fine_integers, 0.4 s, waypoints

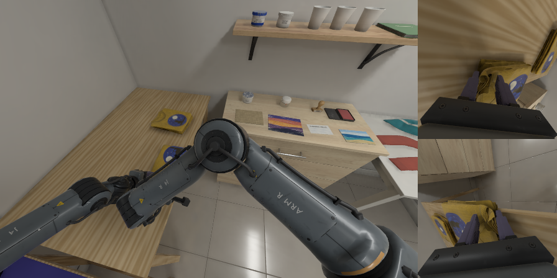R 521 -36 50, 43 -38 -82, -61 55 -57, 38. L 614 65 51, 43 -38 -82, 61 -55 57, 38. Base. Head -30 50. Camera 227 -39 678, 56 -32 -77, -50 -87 0
52103,-3649,4955,-11310,25433,-7985,3807,61382,6499,5052,23447,10391,3305,3794,0,0,0,-5244,8715

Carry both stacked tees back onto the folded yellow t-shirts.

51196,-2914,5075,-11639,26126,-6778,4407,60445,7230,5177,24291,10791,2789,4394,0,2,-1,-5242,8715
